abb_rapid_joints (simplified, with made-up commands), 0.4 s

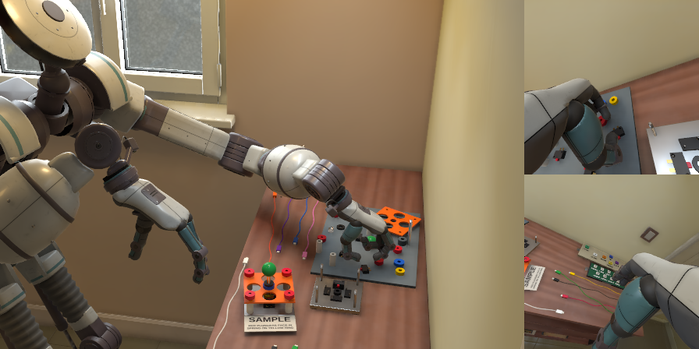R joints 83 65 -30 126 -112 98 -135, 618 -331 319, 0 0 -100, 100 0 0, 119, tips 21 -14 152, 30 130 154, 6 130 155. L joints 76 36 -47 93 25 -89 67, 860 241 39, 4 -6 -100, -87 -50 0, 16, tips 24 -33 133, 25 -84 135, 9 -54 93. Torso joints 465. Base. Camera 1216 -1279 1059, -35 82 -45, 92 40 1
T_ROB_R: MoveAbsJ [83.0,65.4,-29.9,125.8,-112.4,98.0,-135.0], v10, fine, tool0;
T_ROB_R: g_MoveTo 119.0;
T_ROB_R: Set_thumb [21.3,-13.5,151.9];
T_ROB_R: Set_index [30.0,129.6,153.6];
T_ROB_R: Set_middle [5.7,130.2,154.5];
T_ROB_L: MoveAbsJ [75.7,35.7,-47.2,92.6,25.4,-88.8,66.9], v10, fine, tool0;
T_ROB_L: g_MoveTo 16.0;
T_ROB_L: Set_thumb [24.1,-32.7,133.3];
T_ROB_L: Set_index [25.4,-84.1,135.0];
T_ROB_L: Set_middle [8.6,-54.1,93.0];
Set_torso [464.7];
Set_base [0.0,0.0,0.0];

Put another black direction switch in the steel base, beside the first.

T_ROB_L: MoveAbsJ [75.0,35.8,-47.1,92.7,25.1,-88.3,67.1], v10, fine, tool0;
T_ROB_L: Set_thumb [24.2,-32.2,133.4];
T_ROB_L: Set_index [25.3,-83.3,135.4];
T_ROB_L: Set_middle [8.6,-54.1,93.1];
Set_base [0.0,0.1,0.0];
